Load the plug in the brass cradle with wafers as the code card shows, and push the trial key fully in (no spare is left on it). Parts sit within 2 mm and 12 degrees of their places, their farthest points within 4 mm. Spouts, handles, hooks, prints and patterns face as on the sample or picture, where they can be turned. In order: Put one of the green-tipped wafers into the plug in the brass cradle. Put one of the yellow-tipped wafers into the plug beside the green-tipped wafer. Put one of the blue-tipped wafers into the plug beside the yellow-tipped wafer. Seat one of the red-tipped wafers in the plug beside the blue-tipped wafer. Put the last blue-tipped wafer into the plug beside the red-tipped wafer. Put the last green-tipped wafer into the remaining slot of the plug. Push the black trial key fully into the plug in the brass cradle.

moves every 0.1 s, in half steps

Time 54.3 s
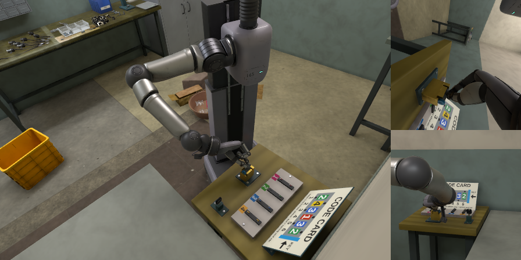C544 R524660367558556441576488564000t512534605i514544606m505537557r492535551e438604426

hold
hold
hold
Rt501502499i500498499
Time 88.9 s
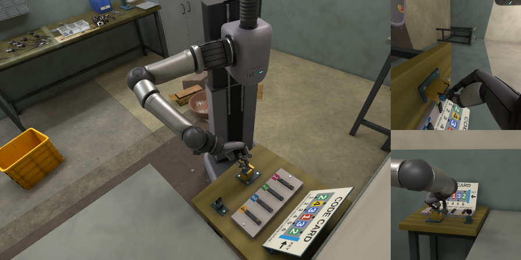C544 R523660365549569447578492562000t512534604i514544605m506537558r492535551e439606425

R498502503483502486500
R500500503490502493500
R502500501
hold
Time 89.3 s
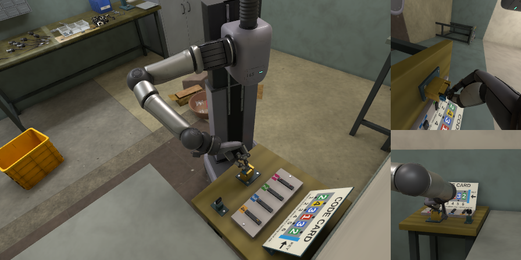C544 R523660365553561441578492562000t512534604i514544605m506537558r492535551e438608428

hold
hold
hold
R503502500500498500500
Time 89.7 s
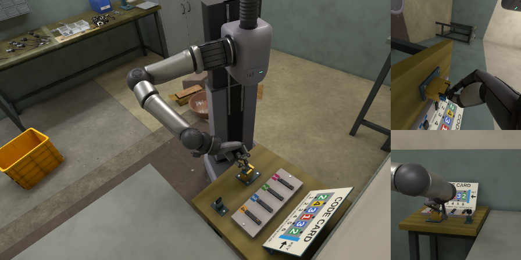C544 R523660365553561441578492562000t512534604i514544605m506537558r492535551e438608428

hold
hold
hold
Rt502502500
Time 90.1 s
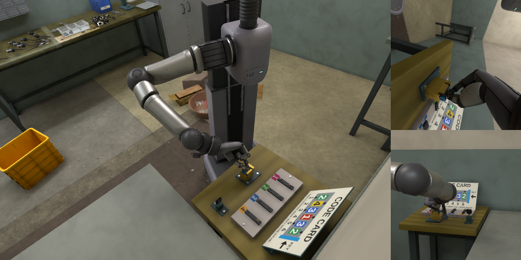C544 R523660365553561442578492562000t512534604i514544605m506537558r492535551e438608427

hold
hold
hold
hold
hold
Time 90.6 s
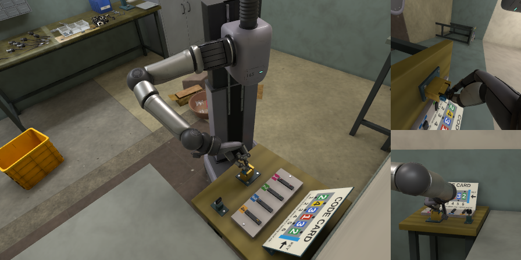C544 R523660365553561442578492562000t512533604i514544605m506537558r492535551e438608427

hold
Rt502503499m500500499
Rt501501500i500499500
Rt500499500i500501500m500500501
Rt500498500i500502500m500500501
R502500501t500497500i500503500
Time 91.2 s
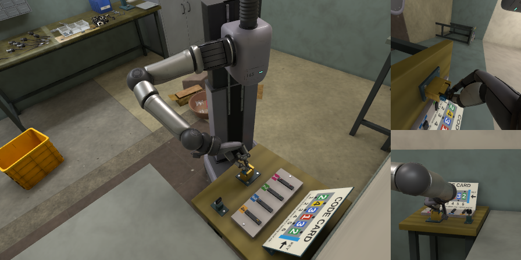C544 R523660365553561442578492562000t512532604i514544605m506537558r492535551e438608427

Rt500497500i500504500
Rt500497500
Rt500496500
Ri499504501
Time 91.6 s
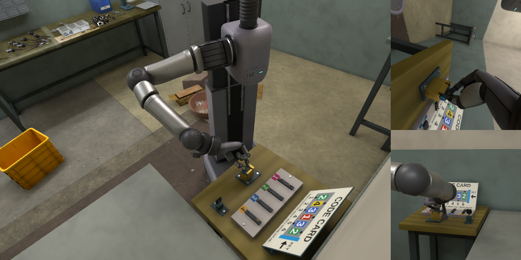C544 R523660365553561442578492562000t512532604i514546605m506537558r492535551e438608427

Rt500495501
Ri499504501
Rt501495502i500505501
hold
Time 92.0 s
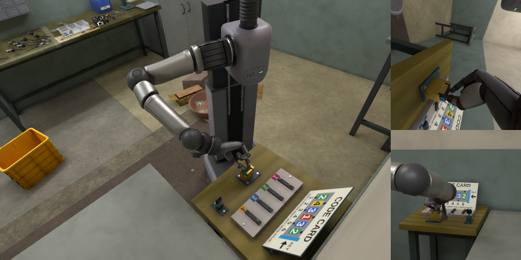C544 R523660366553561442578492562001t511530604i513549605m506537558r492535551e438608427

Rt501495501
R501500498t502496501
hold
Ri499500500
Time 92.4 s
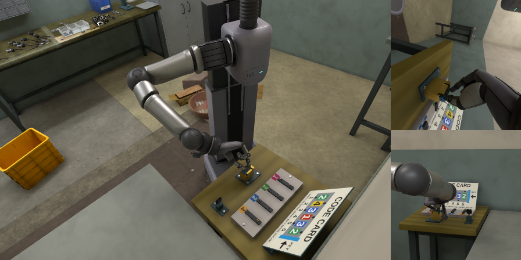C544 R523660366553561442578492562002t511529604i514550605m506537558r492535551e438608427

Rt502495501i500499500
Ri500499500
Ri500499500
hold
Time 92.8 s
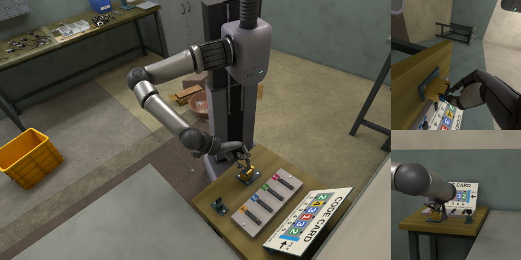C544 R523660366554561442578492562002t512529604i514549605m506537558r492535551e438608427

Rt502496501i500499500
hold
hold
hold
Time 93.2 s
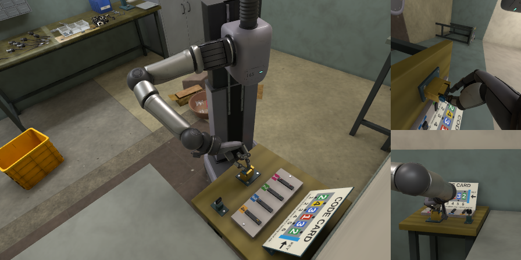C544 R523660366554561442578492563002t512529604i514548605m506537558r492535551e438608427

hold
hold
hold
hold
Rt503496501
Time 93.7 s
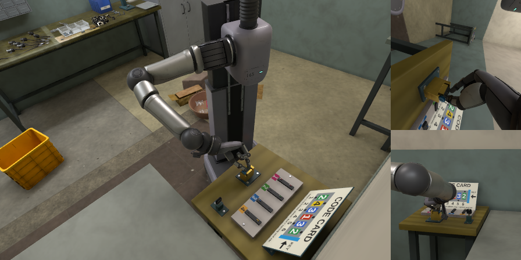C544 R523660366554561442578492563002t512529604i514548605m506537558r492535551e438608427

Ri501499500
R503500500
hold
Rt502497501
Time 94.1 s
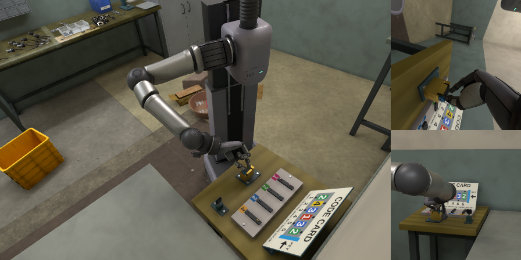C544 R524660366554561442578492562002t512528604i514548606m506537558r492535551e438608427

R500500500
Rt502496501i500501499
hold
R501502498i499501499
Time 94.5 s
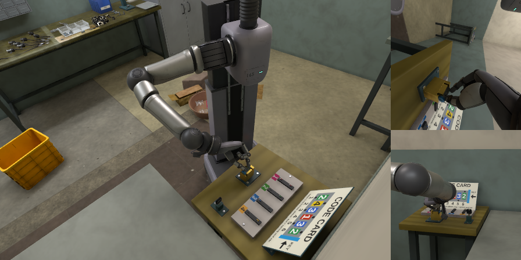C544 R523660366554561442578492562002t512528605i514548605m506537558r492535551e438608428

Ri499501500
R502500501
R502498501t501496501
R504494501i500501501
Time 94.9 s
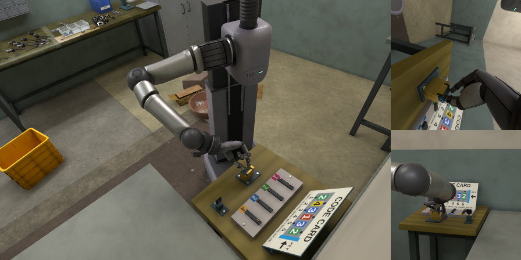C544 R523660366553561442578492562003t512527605i514549605m506537558r492535551e438608428

R508488499502500501500
R518482498503502502500
R546486491510502507500t500501500
R573494484516502512500t499503499i500501500m500500502r500499502
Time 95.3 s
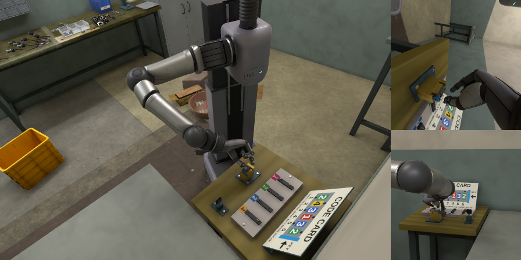C544 R528658365552564443578491562006t513525605i514550605m506537558r492535551e439607425

R598504477523502516500r500499503
R611512472527504517500r500499504
R606520473526504516500m500500502
R590528474521504512500
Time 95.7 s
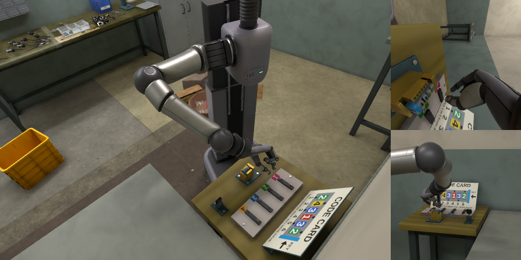C544 R544660360544576453580490559004t512528604i514551605m506537561r492534555e452596407

R562530478511502508500i499500500m500500502
R536530484
R517524490
hold
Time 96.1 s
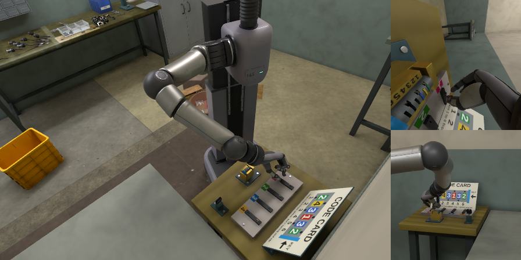C544 R550665357542579455581490558004t512528604i513551605m506537562r492534555e461596399

R503508500
R502502501
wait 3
R502504501
R502510501
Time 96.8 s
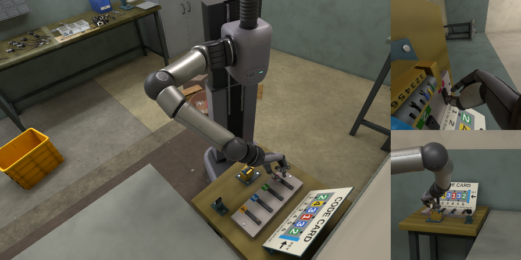C544 R550666357542579455581490558004t512528604i513551605m506537562r492534555e461597398

R502512501
hold
hold
R502500501
hold
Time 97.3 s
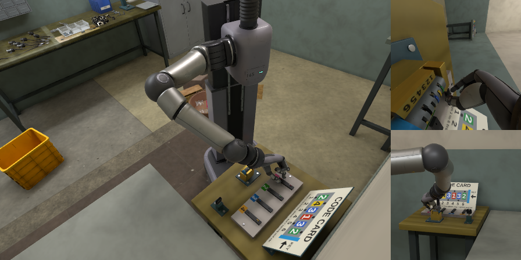C544 R550668357542579455581490558004t512528604i513551605m506537562r492534555e462598398

hold
Rt500505500i501495500
hold
Rt500505500i501494500
Rt501500500i500494500
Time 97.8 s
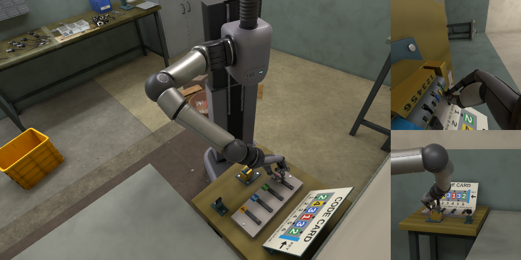C544 R550668357542579455581490558000t512531605i514547606m506537562r492534555e462598398

Rt501505498i501495498
Rt501507498i501494498m500500498r500501498
Ri501495498m500500497r500500498
Rr500500497
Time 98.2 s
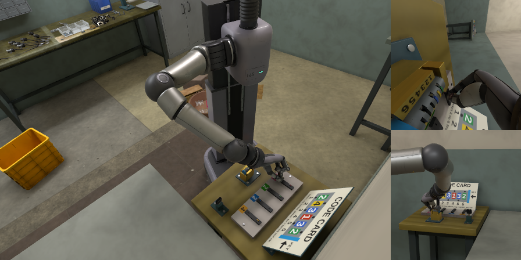C544 R551668357542579455581490558000t512533604i514542605m506537560r492534553e462598398

Rm500500497r500500498
hold
R500498500r500501499
R500496500
R499490502
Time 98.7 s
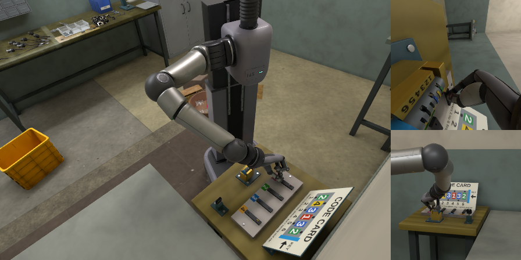C544 R551668357542579455581490558000t512533604i514542605m506537558r492535551e462598398

R497480500
R485474497
R465476494501500498500t501507499i501496499
R442480488502500497500t500505500i500499500
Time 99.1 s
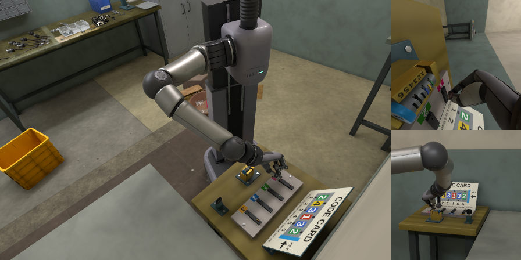C544 R548664357542579455581490558000t512533604i515540605m506537558r492535551e460596400

R423488484m500499501r500499501
R420492484504500498500m500499502r500499502
R433496487504500498500
R454498492m500500502
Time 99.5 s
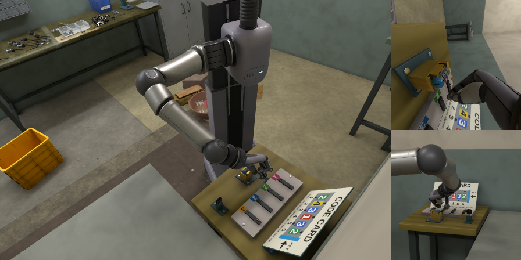C544 R536663354544579457581487558000t511534605i514543605m506536559r492534553e453598406

Rr500500501
hold
hold
Ri501497499
Rt502504498
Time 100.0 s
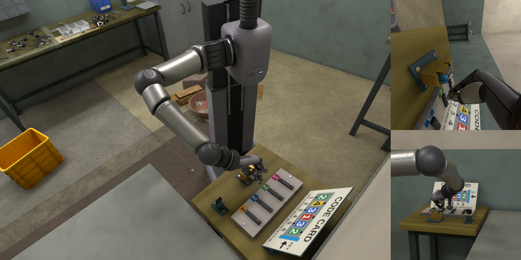C544 R533663354544579457581486558000t511534605i514543605m506536560r492534554e451599407

Rt501504498i500498499
R502498501t501503499
Rt501504499
R508498503t501503499i501500500r500500501
R520496510t501500499i500504501m500500501
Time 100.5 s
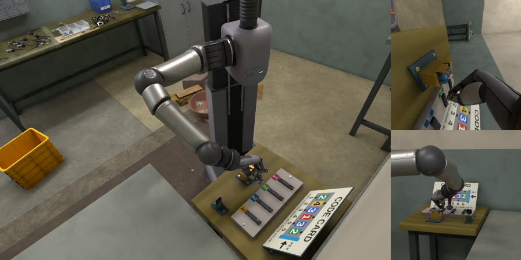C544 R533663354544579457581486558000t511533605i515542605m506536560r492534554e451599407

R542492518499500502500t501495499i499508501m500500502r500500501
R568488529496500502500t501494499i499511501r500500501
R581492531495500504500i499509500
R580502523
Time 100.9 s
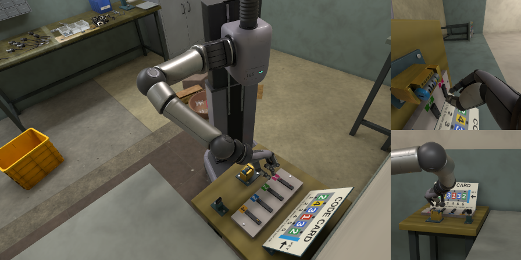C544 R543662358543579456581489558002t512528604i514549607m506536562r492534555e455596404

R563514511498500503500
R543522499
R523522495i499500500
R511518495t500501501
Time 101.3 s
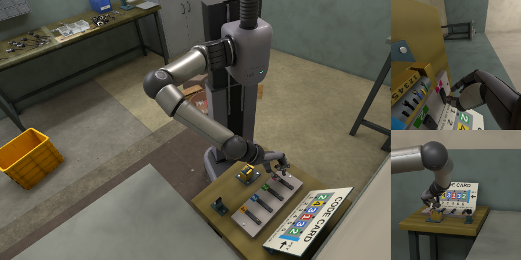C544 R550665357542579455581490558004t512527604i513551605m506536562r492534555e461596399

hold
hold
R502500501
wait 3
R502506501
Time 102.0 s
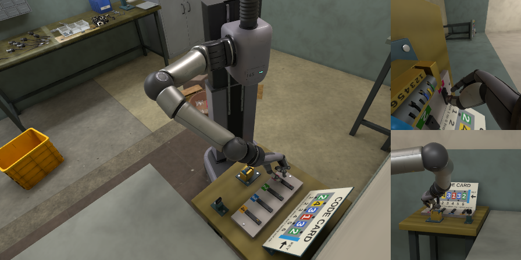C544 R550666357542579455581490558003t512528605i513551605m506536562r492534555e461597399

R502512501
R502512501
R502508501
R500504503
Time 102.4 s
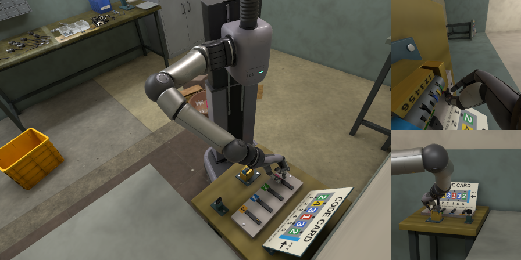C544 R550668357542579455581490558003t512528605i513551605m506536562r492534555e461598398

hold
hold
hold
Rt500505500i500495500
Rt501506500i501495500
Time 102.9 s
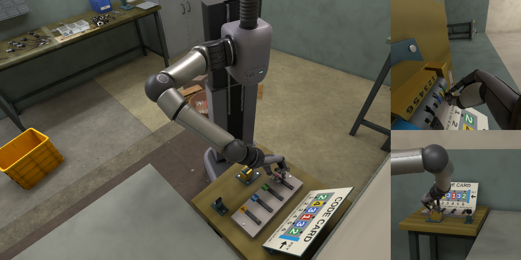C544 R550668357542579455581490558002t512529605i513550606m506536562r492534555e461598398

Rt501503500i501494500
Rt501504499i501497499
R502500501t501507498i501494498m500500498r500500499
Rm500500497r500500498
Rt501507498i501494498
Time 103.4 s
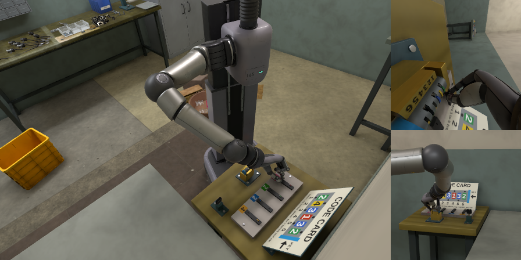C544 R550668357542579455581490558000t512531605i514546605m506536561r492534555e461598398

Rm500500497r500500498
Rr500500498
hold
hold
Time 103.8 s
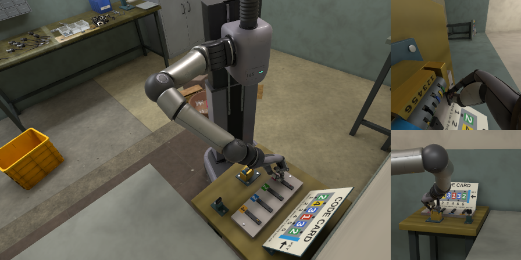C544 R550668357542579455581490558000t512534604i514545605m506536558r492534552e461598398

R502498501m500500499r500501499
R502494501
R502490501
R500484500
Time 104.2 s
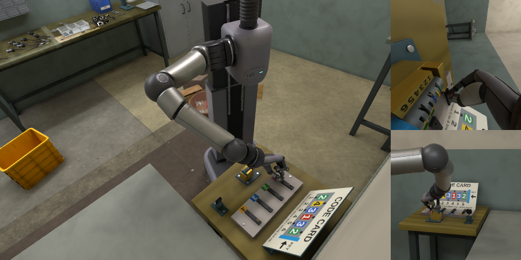C544 R550667357542579456581490558000t512534604i514544605m506536557r492535551e461598398

R493476500
R482474497
R463478493501500498500
R445486488502500497500
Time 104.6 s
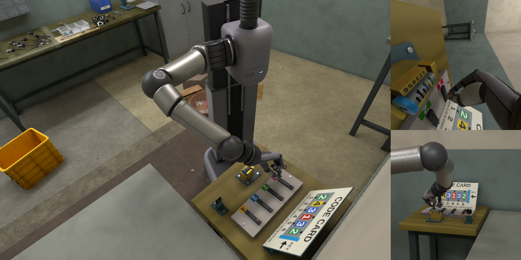C544 R548664357542579455581490558000t512534604i514544605m506536557r492535551e459596400

R430492484
R427494485502500497500
R438496487
R453498491
